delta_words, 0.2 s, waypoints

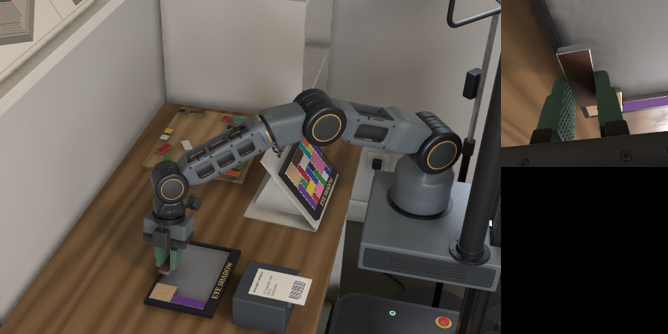R -172 1063 1184, -5 99 -16, 95 0 -31, 22. Base. Camera 1111, 0 57 82, 100 -1 0

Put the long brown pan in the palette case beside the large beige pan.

R down 8 near 12 ccw 2 close 22
